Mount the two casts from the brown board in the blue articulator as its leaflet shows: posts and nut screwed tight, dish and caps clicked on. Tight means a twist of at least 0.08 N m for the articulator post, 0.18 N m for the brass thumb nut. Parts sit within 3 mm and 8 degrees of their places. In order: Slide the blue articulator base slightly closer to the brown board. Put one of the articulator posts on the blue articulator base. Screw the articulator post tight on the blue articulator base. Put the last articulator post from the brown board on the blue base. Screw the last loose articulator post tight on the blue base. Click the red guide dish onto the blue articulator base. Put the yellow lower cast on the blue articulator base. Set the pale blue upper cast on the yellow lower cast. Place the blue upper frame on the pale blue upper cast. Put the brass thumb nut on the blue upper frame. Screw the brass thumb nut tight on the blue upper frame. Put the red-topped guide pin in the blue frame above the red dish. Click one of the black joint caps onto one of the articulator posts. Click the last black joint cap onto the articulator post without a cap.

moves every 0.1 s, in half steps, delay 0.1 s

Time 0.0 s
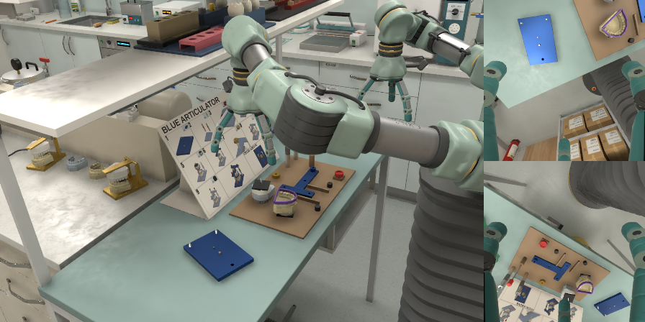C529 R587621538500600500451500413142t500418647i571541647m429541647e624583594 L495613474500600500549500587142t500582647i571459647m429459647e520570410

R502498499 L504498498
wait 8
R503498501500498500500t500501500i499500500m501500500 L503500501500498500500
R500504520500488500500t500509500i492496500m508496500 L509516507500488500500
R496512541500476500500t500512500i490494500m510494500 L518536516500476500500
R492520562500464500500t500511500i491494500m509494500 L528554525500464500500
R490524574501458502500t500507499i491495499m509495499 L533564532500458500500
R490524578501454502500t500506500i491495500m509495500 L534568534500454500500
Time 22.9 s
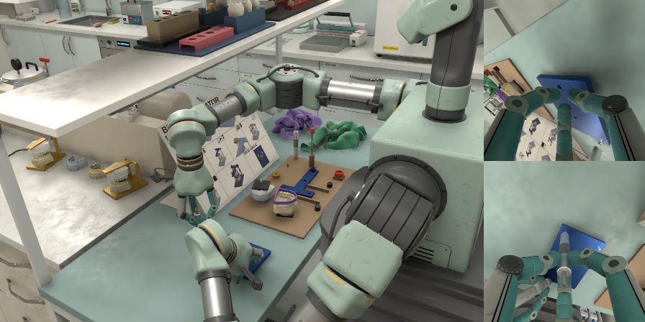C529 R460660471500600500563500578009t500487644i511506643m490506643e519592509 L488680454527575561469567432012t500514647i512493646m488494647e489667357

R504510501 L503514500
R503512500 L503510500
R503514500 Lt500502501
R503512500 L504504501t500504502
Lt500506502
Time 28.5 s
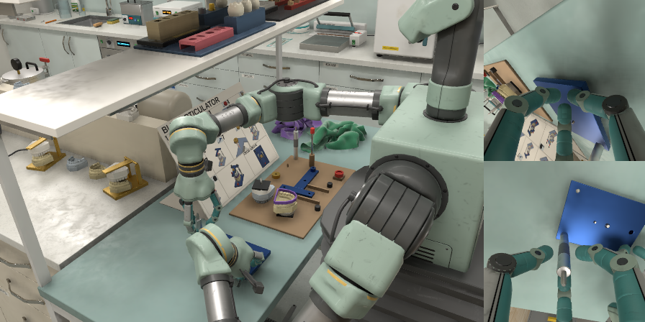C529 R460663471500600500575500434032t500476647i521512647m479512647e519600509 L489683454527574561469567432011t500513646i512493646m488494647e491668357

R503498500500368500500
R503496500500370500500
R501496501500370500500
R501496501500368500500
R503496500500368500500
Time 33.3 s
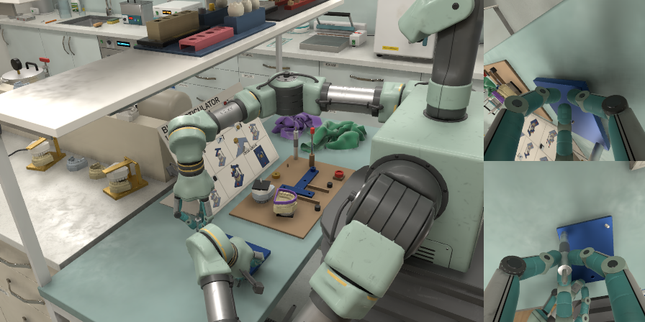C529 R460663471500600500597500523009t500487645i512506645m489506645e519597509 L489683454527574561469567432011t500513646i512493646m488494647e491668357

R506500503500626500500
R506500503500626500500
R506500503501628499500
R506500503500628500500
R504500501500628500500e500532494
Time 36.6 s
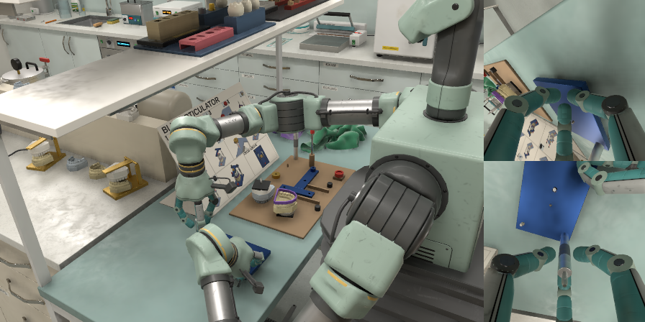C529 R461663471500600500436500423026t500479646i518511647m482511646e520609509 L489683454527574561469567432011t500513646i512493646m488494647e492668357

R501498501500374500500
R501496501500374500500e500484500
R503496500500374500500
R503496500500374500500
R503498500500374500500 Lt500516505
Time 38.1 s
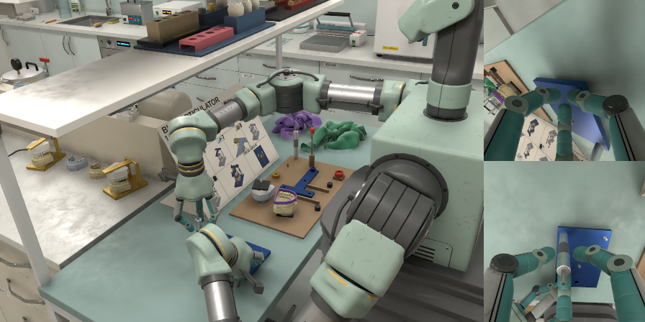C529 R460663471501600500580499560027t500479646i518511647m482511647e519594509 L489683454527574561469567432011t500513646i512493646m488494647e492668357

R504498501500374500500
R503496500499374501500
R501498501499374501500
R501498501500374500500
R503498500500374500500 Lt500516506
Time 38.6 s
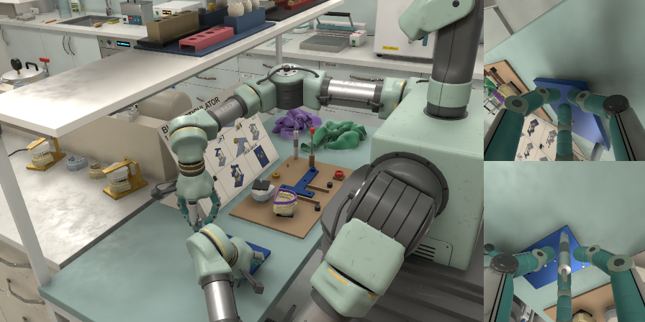C529 R460663471500600500497500600027t500479646i518511647m482511647e519591508 L489683454527574561469567432011t500513645i512493646m488494647e492668357

R503496500500374500500
R503498500500380500500
R503498500500416500500
R503498500500458500500
hold
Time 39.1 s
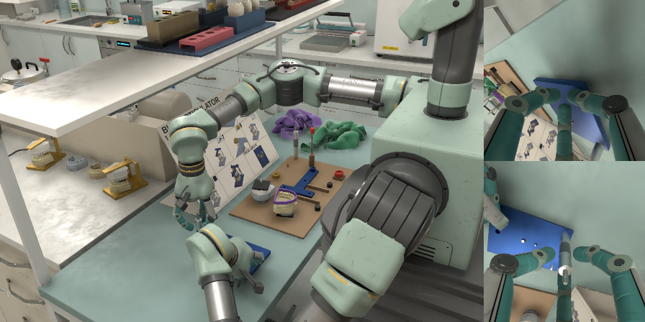C529 R460663471500600500426500567027t500479646i518511647m482511647e519589508 L489683454527574561469567432011t500513646i512493646m488494647e492668357

hold
R501496501500500500500
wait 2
Rt500504500i496498500m504498500
R504498501i496497500
Rt500504500i495497500m504497500
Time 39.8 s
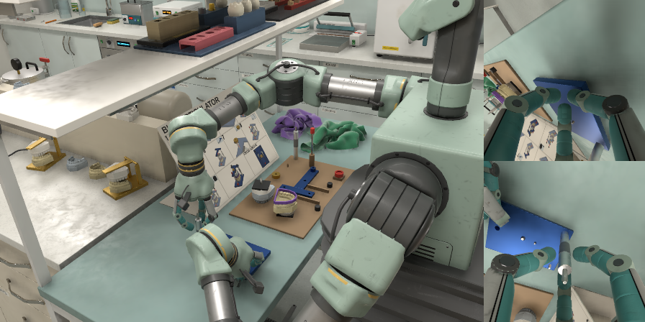C529 R460663471500600500422500563023t500481646i517510647m483510647e519588507 L489683454527574561469567432011t500513646i512493646m488494647e492668357

Rt500504500i495497500m504497500
R503498500t500504500m504498500
Rt500501500i497498499m502499499
Rt500506496i489494493m509495494
Rt500511494i483490489m515492490
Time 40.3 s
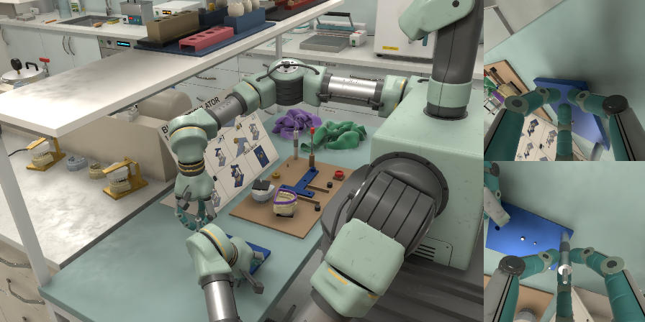C529 R460663471500600500423500563014t500485646i513508647m488507646e519588508 L489683454527574561469567432011t500513646i512493646m488494647e492668357

R503498500500508500500t500511494
R503498500500544500500t500511494i483490489m515492491
R503498500500584500500e500516500
R503498500500614500500i482490489
R504498501500624500500
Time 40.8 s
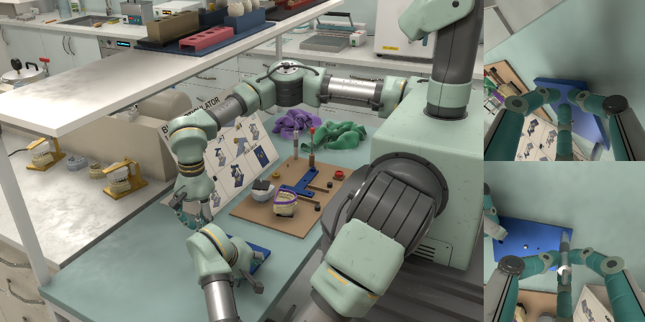C529 R460663471500600500446500584010t500487645i512506646m490506645e519589508 L489683454527574561469567432011t500513646i512493646m488494647e492668357

R503498500500626500500t500513493i480489487m517490489
R504500501500628500500t500515492i477488484m519489487
R503498500500628500500t500517490i475487482m521487485
R504498501500628500500
R501498501500626500500e497524500
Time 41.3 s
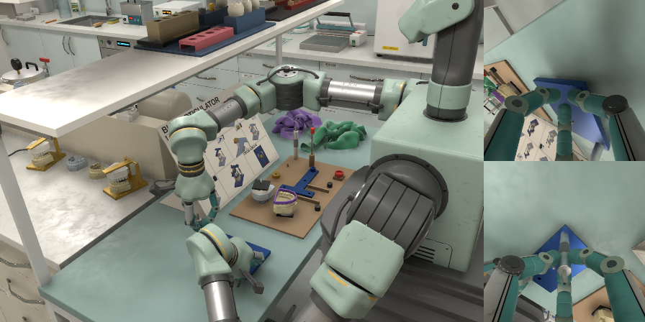C529 R460663471500600500538500592009t500487645i512506646m490506645e519592508 L489683454527574561469567432011t500513646i512493646m488494647e492668357

R503498503500626500500m521488485 Le501502501
R503498503500626500500
R503500503501628501500
R503498503500628500500
R503498503500628500500
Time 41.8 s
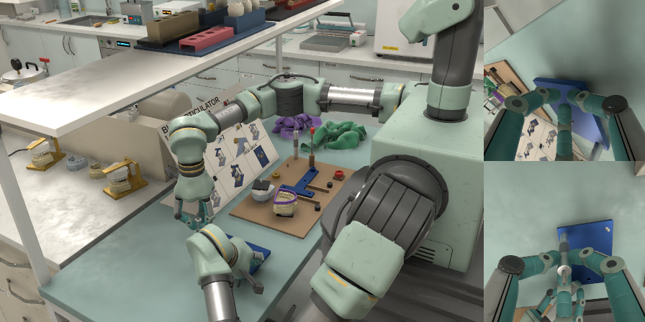C529 R460663471500600500598500521009t500487645i512506646m490506645e519597509 L488683454527574561469567432011t500513646i512493646m488494647e492668357

R503498503500626500500
R504498501501626499500
R504498501500628500500
R506498503500628500500
R506498503500628500500
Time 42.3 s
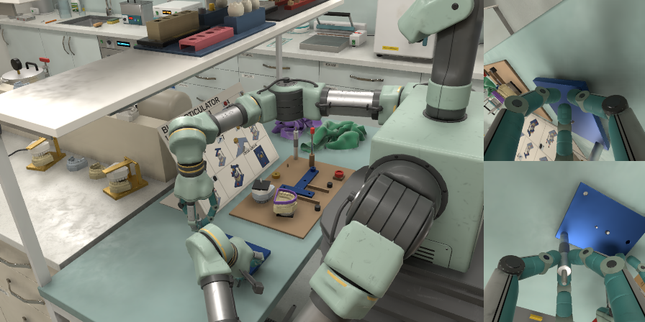C529 R460663471500600500572500431009t500487645i512506646m490506645e519600509 L488683454527574561469567432011t500513646i512493646m488494647e492668357

R506498503500626500500
R504500501500626500500
R506500500500626500500
R506498500499628499500
R506498500499628499500e500534492
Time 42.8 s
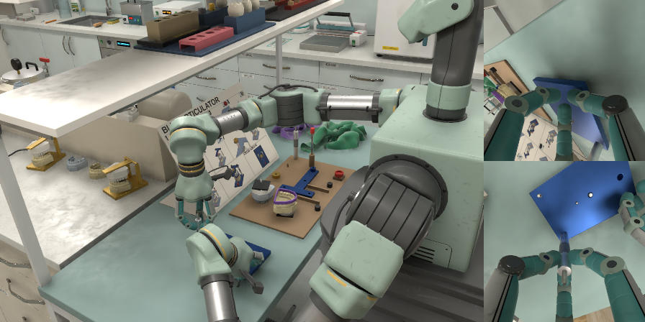C529 R460664471499600500484500401009t500487645i512506646m490506645e520605510 L488683454527574561469567432011t500513646i512493646m488494647e492668357

R506500500499626499500
R506500500500626500500
R504498499501626499500
R504498499501620499500
R504498499500584500500
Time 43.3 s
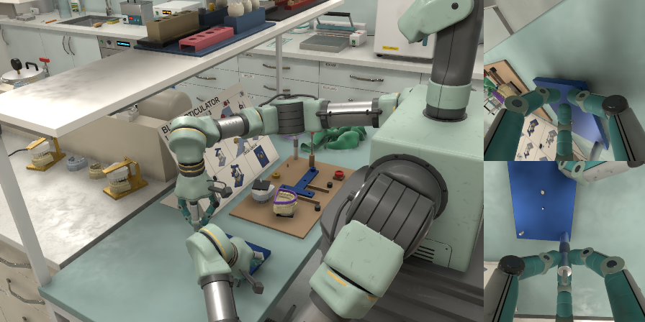C529 R460664472500600500410500457009t500487644i512506646m490506645e520611509 L488683454527574561469567432011t500513646i512493646m488494647e492668357

R504500499500542500500
Rt500514492i478489485m518489488
Rt500516491i476488483m519488486
Ri475487482m520487485
Rt500513493i481490488m516490490
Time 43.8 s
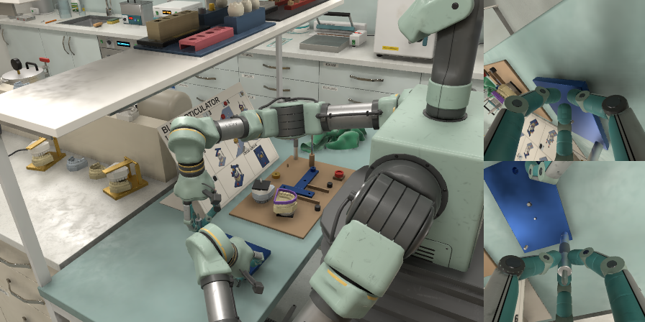C529 R460664472500600500401500484009t500487644i511507646m490506645e520613508 L488683454527574561469567432011t500513646i512493646m488494647e492668357

Rt500504498i493496497m506496497
Rt500499500i501500500m500501500 Lt500517505
Rt500498500i502501500m499501500
R504500499t500497500i503501500m498501500
Rt500496500i503501500m497501500
Rt500498500i502501500
hold
R503496500500492500500i501501500m499501500 Lt500516506
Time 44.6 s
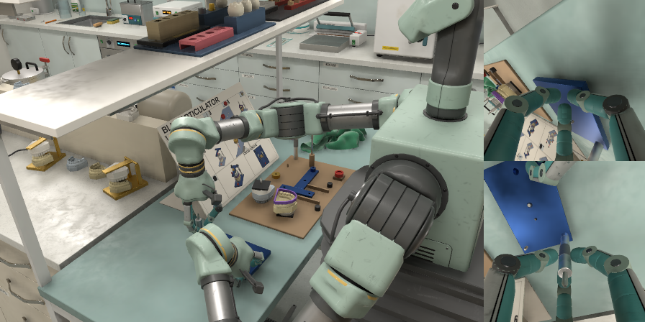C529 R460664471500600500401500484018t500482645i515508646m486508645e520613508 L488683454527574561469567432011t500513646i512493646m488494647e492668357

R501496501500456500500t500498501i502502500m497502500
R501496501499416501500t500497501i502502500m497502501
R501498501499386501500t500497501i502501500m497502501
R504498501499376501500t500498501
R503496500500374500500
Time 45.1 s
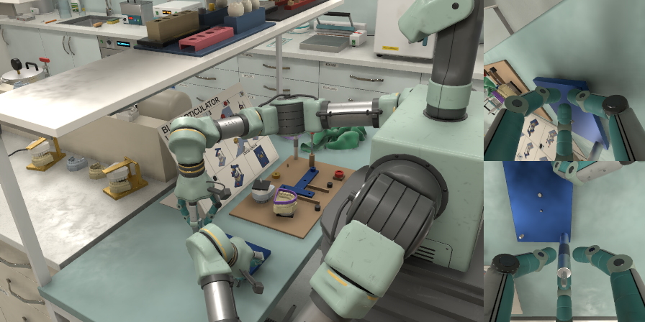C529 R460664471500600500416500446025t500480646i518510646m482510646e520611509 L488683454527574561469567432011t500513646i512493646m488494647e492668357

R503496500500374500500
R501496501500374500500t500499500i501501500
R501498501500372500500
R503498503500372500500e499486499
R503498500500374500500
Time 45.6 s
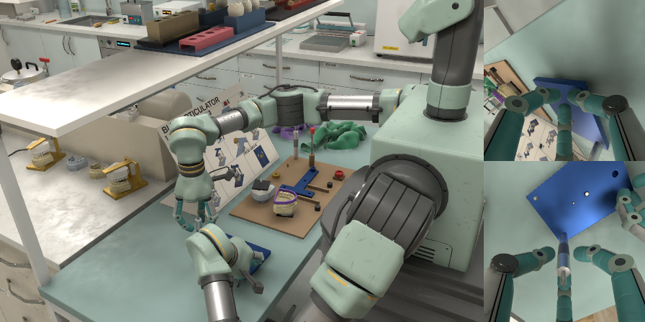C529 R460664471500600500487500401027t500478646i519511646m482511646e520604509 L488683454527574561469567432011t500513646i512493646m488494647e492668357

R503498500500374500500
R503496500500374500500
R503496500500372500500
R503496500499374501500
R503498500499374501500
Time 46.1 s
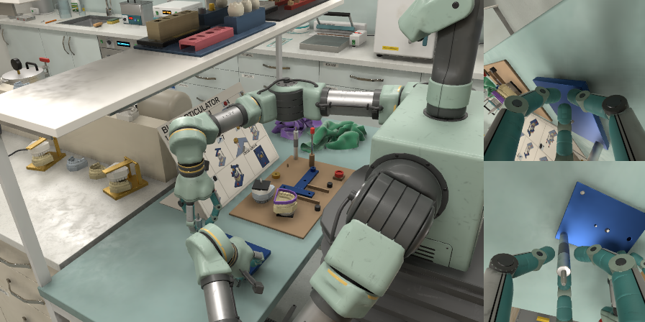C529 R460663471500600500581500441028t500478646i519511646m482511646e519600509 L488682454527574561469567432011t500513646i512493646m488494647e492668357

R503498503500374500500
R503498503500372500500
R503498500500372500500
R503496500500374500500
R503496500500374500500
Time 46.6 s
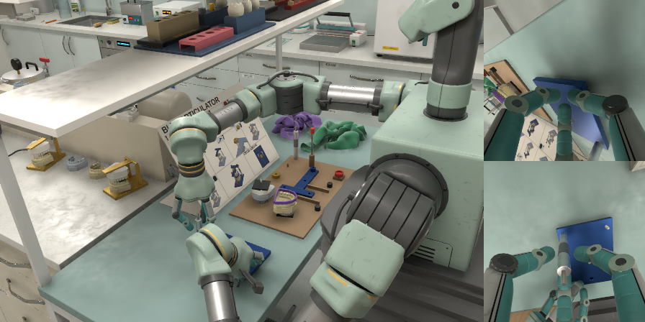C529 R460664471500600500597500524028t500478646i519511646m482511646e519595509 L488682454527574561469567432011t500513646i512493646m488494647e492668357

R501496501500374500500e497496494
R503498500500372500500
R503498500500372500500
R503498500500372500500
R501496501500374500500
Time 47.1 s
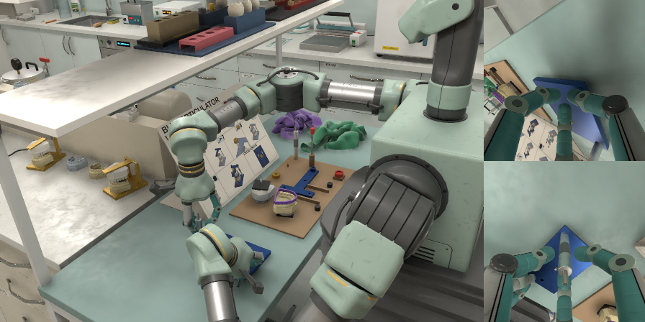C529 R460664471500600500535500594028t500478646i519511646m482511646e519593508 L488683454527574561469567432011t500513646i512493646m488494647e492668357

R503498500500374500500
R503496500499374499500
R504498501499380499500 Lt500516505
R503496500500416500500
R504498501500458500500
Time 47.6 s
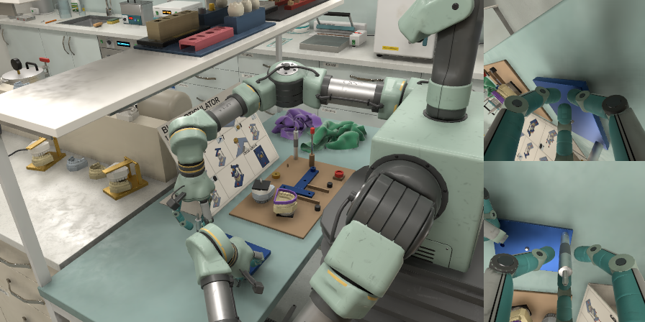C529 R460663471500600500435500576028t500478646i519511646m482511646e519589507 L488683454527574561469567432011t500513646i512493646m488494647e492668357

hold
hold
hold
Rt500508500i494496500m504498500
Rt500510500i491495500
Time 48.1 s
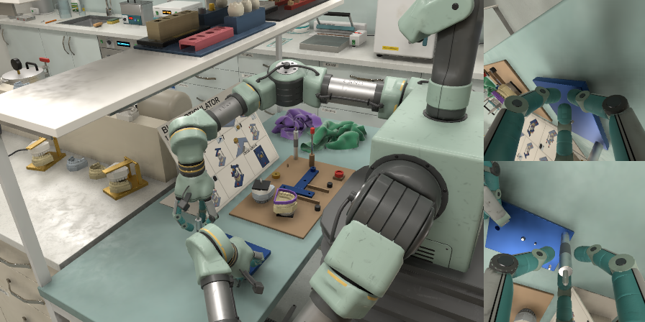C529 R461663471500600500422500563028t500478646i519511646m482511646e519589507 L488683454527574561469567432011t500513646i512493646m488494647e492668357

Rt500505500i495497500m504498500
Rt500504500i496498500m504498500 Lt500516506
Rt500501500i500500499m504498500
Ri499499500m500499500
Rt500506497i491495495m507496496
R501498501t500512494i484491491m514492492
Rt500514492i481489488m516491489
Rm516491490
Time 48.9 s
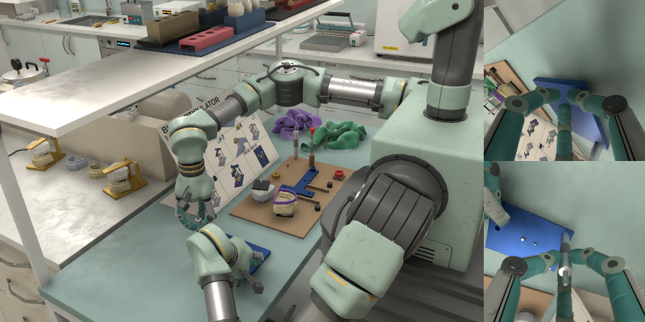C529 R460664471500600500422500563011t500488646i512507646m488507646e519589507 L488683454527574561469567432011t500513646i512493646m488494647e492668357

R503496500500522500500
R501496501500564500500
R501498501501604501500
R501498501501624501500
R504498501501628501500t500515492i479489487m519490488e501518504
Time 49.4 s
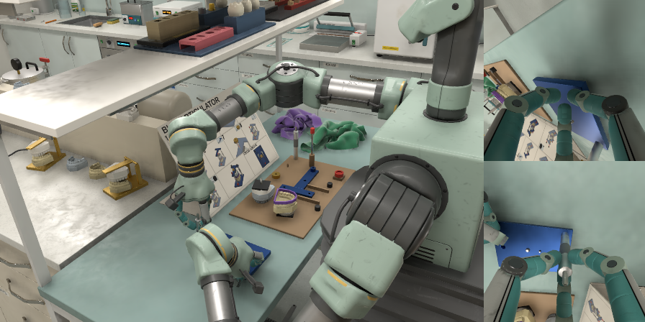C529 R460664471500600500454500589010t500488646i512506646m488506645e519590507 L488682454527574561469567432011t500513646i512493646m488494647e492668357

R504498501500628500500t500517490i477488484m521489486
R504498501499628501500t500519489i475487482m523488484
R504498501500628500500 Lt500516505
R504498501500628500500
R504498501500628500500
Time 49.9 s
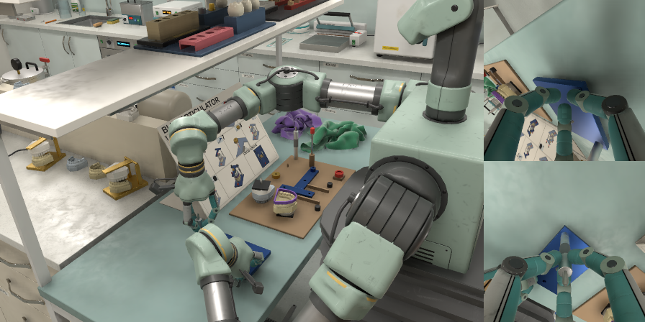C529 R460664471500600500548500588010t500488646i512506646m489506645e519593509 L488683454527574561469567432011t500513646i512493646m488494647e491669357

R504498501500628500500
R504498501500628500500e500524500 Le501500501
R504498501500628500500
R506498500500628500500
R506498500500628500500
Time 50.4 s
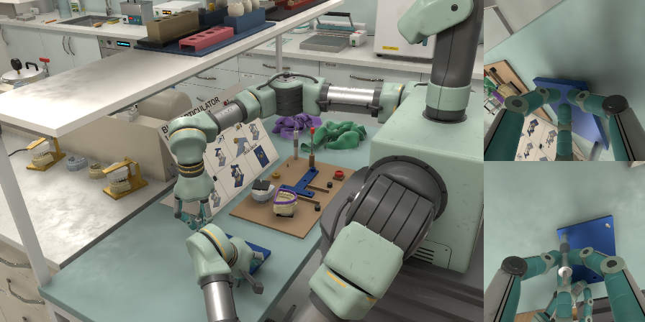C529 R460664471500600500600500510010t500488646i512506646m489506645e519596509 L488683454527574561469567432011t500513646i512493646m488494647e491668357

R506498500500628500500
R506498500500628500500
R506498500500628500500
R506498500499628499500
R504498499499626499500e501532496 Lt500516506
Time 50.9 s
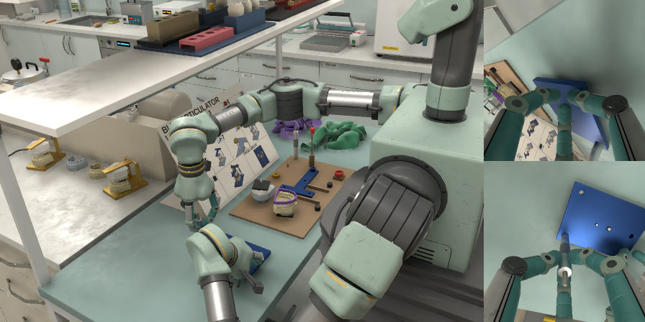C529 R460664472500600500563500423010t500488646i512506646m488506645e520600510 L488683454527574561469567432011t500513646i512493646m488494647e491668357

R504498499499626499500
R504498499500628500500
R504498499500618500500 Lt500516505
R504498499500598500500
R504498499500576500500
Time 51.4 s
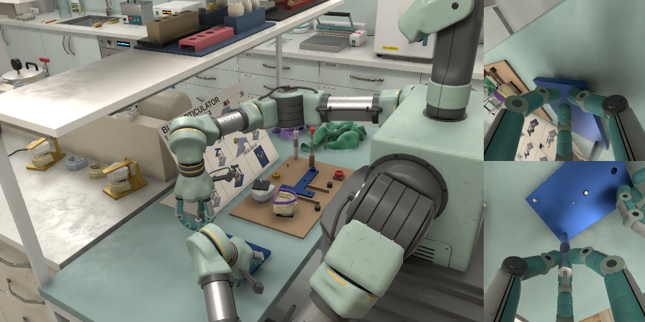C529 R460664472500600500475500403009t500488646i513505646m490508645e520606510 L488682454527574561469567432011t500513646i512493646m488494647e492668357

R504498499500558500500i473490483
R506498497500548500500m520485485
R506498497500540500500
R506498497500534500500i471492482m518483485
R504498496500528500500
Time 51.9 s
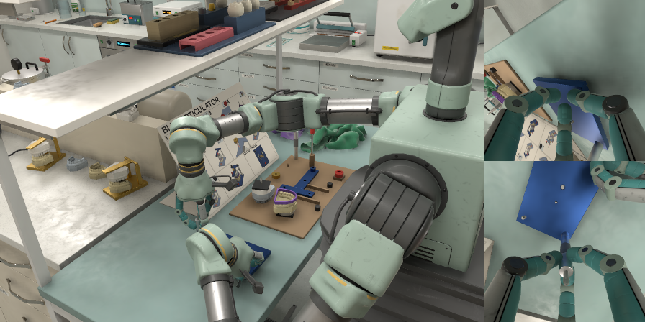C529 R460664472500600500439500421009t500489645i514503646m492510645e520608509 L488683454527574561469567432011t500513646i512493646m488494647e492668357

R504498496499522499500t501518489i471494482m517482485
R504498496499520499500
R504498499500518500500t501518489i470494482m516481485
R504498499500518500500
R504498499500516500500
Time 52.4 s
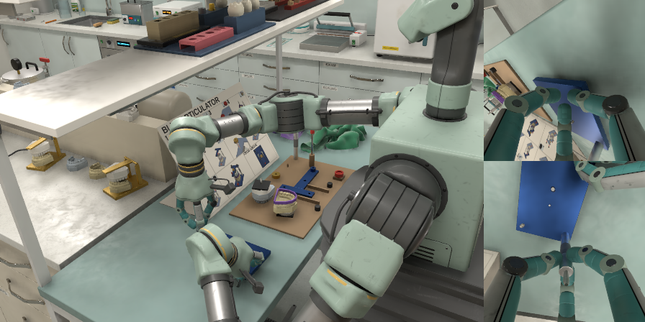C529 R460664472500600500425500434009t500489645i514504646m492510645e520609509 L488683454527574561469567432011t500513646i512493646m488494647e492668357

R503498497499514501500t501518489i470495482m516480485
R503498497499512501500
R503498497500510500500t501518489i469496482m515478485
R503498497500508500500t501518489i469497482
R503498497t501518489m514477485
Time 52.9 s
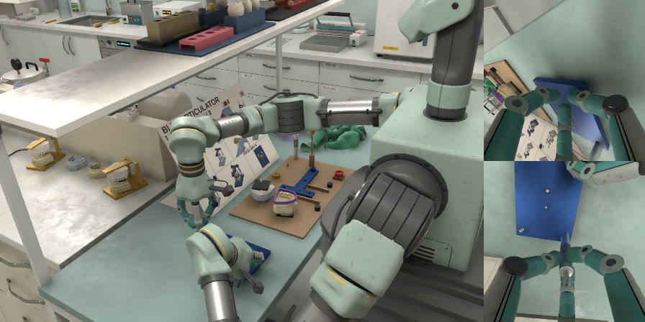C529 R460664472500600500419500442009t500489645i514503646m492510645e520610509 L488683454527574561469567432011t500513646i512493646m488494647e492668357

Rt502518489i468498482
Rt502518489m514476485
Rt502518488i468499481m514476484
Rt502518489i470499482m515475484
R501498501500504500500t502519489i471500483
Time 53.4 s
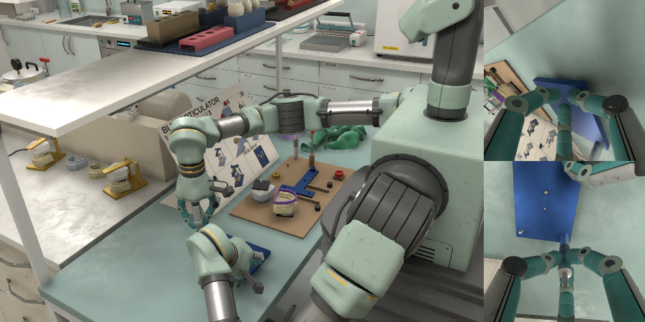C529 R461664471500600500418500443009t500489645i511503645m490510645e520610509 L488683454527574561469567432011t500513646i512493646m488494647e492668357

R501498501500510500500t502519489i471500483m516475483 Lt500515506
R501498501500514500500t502519489m516474483
R501498501500516500500t502519489i470501483
R501498501500512500500t502519489m515473483
Rt502519489i470502483 Lt500516505
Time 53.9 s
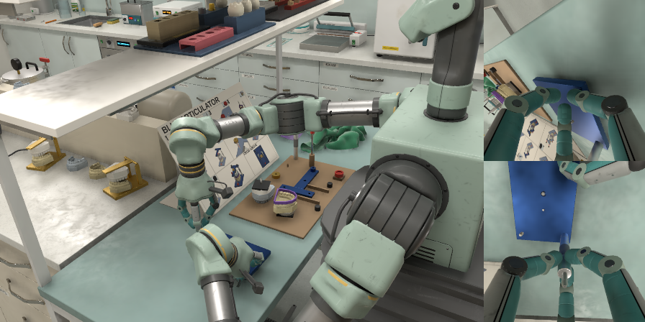C529 R461664471500600500414500449009t500489645i511503645m490510645e520610509 L488682454527574561469567432011t500513646i512493646m488494647e492668357

Rt502519489i470503483m515472483
Rt502519489
Rt502519489m514471482
Rt502519489
Rt501510495i486497492m511488492
Rt500501500i500500501m501500500 Lt500516505
Rt500499500i501501500m499500500
Rt500497500i501503500m497500500
Rt500497499i502503499m496501500
Rt500492500i506507500m492502500
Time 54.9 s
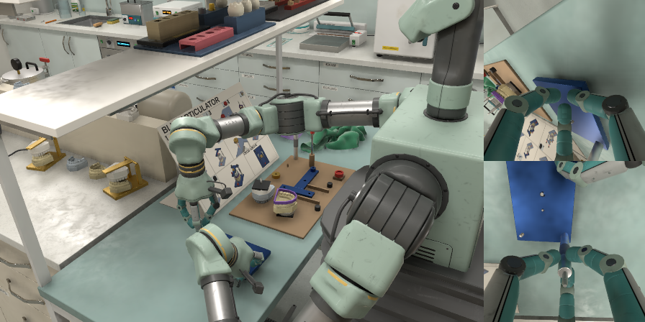C529 R460664471500600500413500451014t500486646i514503646m488511646e520610508 L488683454527574561469567432011t500513646i512493646m488494647e492668357

Rt500492501i508508501m492502501
Ri506506501m495500501
Rt500497501i502503501m497499501
Rt500498500
R503488500
R503468500
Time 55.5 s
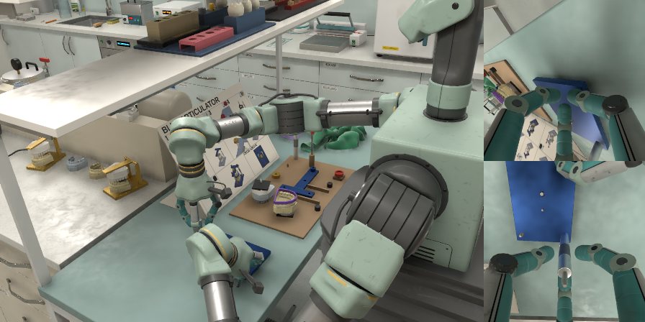C529 R460664471500600500413500451031t500477647i521511647m480512647e520611508 L488683454527574561469567432011t500513646i512493646m488494647e492668357

R504446504
R507432507500498500500
R521438527500492500500
R538456555500482500500
R557476584500474500500
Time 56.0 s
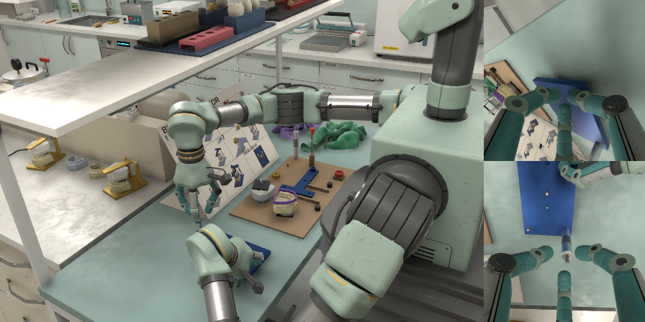C529 R461655472500600500413500450032t500476646i520511647m479512647e520604511 L488683454527574561469567432011t500513646i512493646m488494647e492668357

R566488601500468500500
R571496607500466500500
R571498609499466499500
R573498608499466499500e580502590
R571498609499466499500
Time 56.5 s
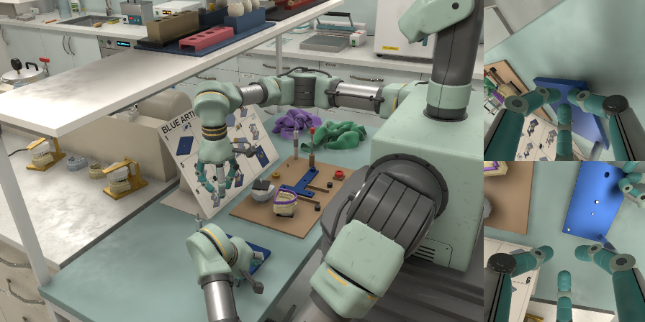C529 R475651494499600500427500431032t500476646i520512647m479512647e533601532 L488682454527574561469567432011t500513646i512493646m488494647e492668357

R570502608500466500500
R567502611501466499500
R567502611501466499500
R567502611501466499500
R567504611500466500500
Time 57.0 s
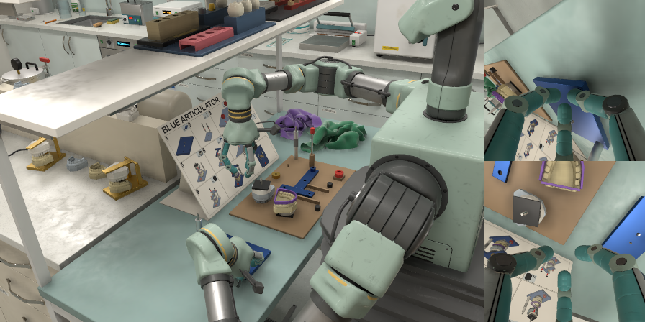C529 R488652516500600500446500416032t500476646i520512647m479512647e552600549 L488682454527574561469567432011t500513646i512493646m488494647e491668357

R568504609500466500500
R567504611500466500500
R566502609500466500500
R564502611501466499500
R566500609501466499500 Lt500515505
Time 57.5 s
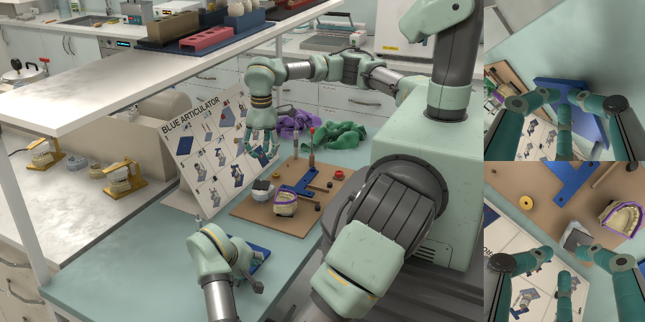C529 R504653543500600500472500404032t500476646i520512647m479512647e573598559 L488682454526575561469567432011t500513646i512493646m488494647e491668357

R564500611501466499500
R564498611500466500500
R563498612500466500500
R564498611500466500500
R561496608500466500500
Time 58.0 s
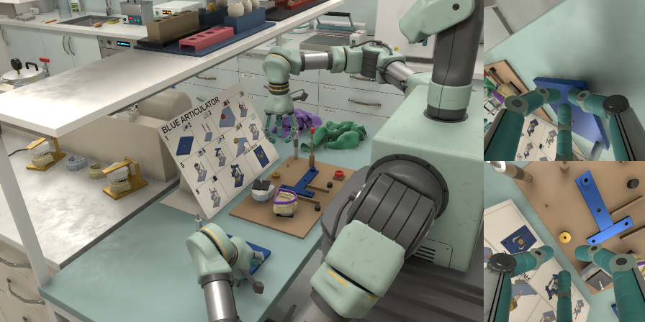C529 R518653568500600499498499400032t500476646i520512647m479512647e588595563 L488682454526575561469567432011t500513646i512493646m488494647e491668357

R560496607501466501500 Lt500514505
R553496594503470500500
R545496574503476500500
R529496547501484499500
R514498523
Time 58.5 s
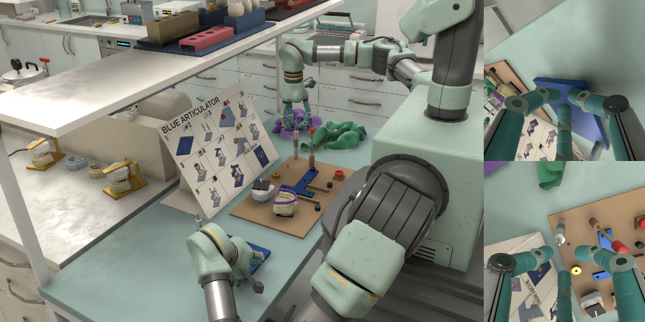C529 R530653590500600500522500402032t500476646i520512647m479512647e596594564 L488682454526575561469566432011t500513646i512493646m488494647e491668357

hold
hold
hold
hold
Lt500513505
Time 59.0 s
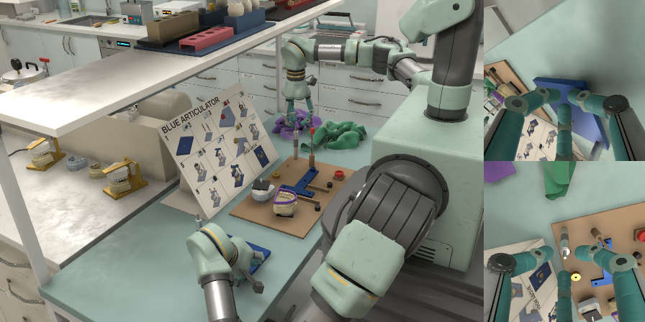C529 R532653594500600500525500403032t500476646i520512647m479512647e596593564 L488682454526575561469567432011t500513646i512493646m488494647e491668357

R499496496
R497496494
hold
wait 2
R501514496
R501530496 Lt500513506
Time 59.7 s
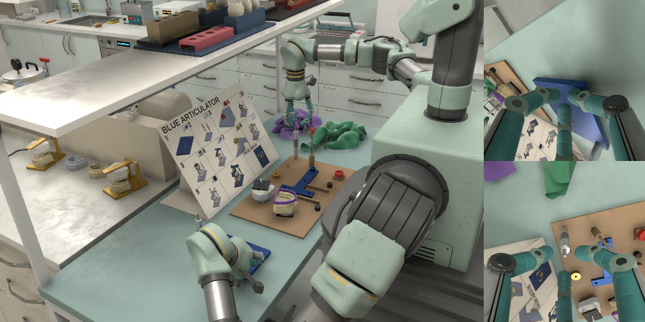C529 R532653593500600500525500403032t500476646i520512647m479512647e596593564 L488682454526575561469566432011t500513646i512493646m488494647e491668357

R503548497
R501552499
R501546499
R500534497 Lt500514505
R500516497
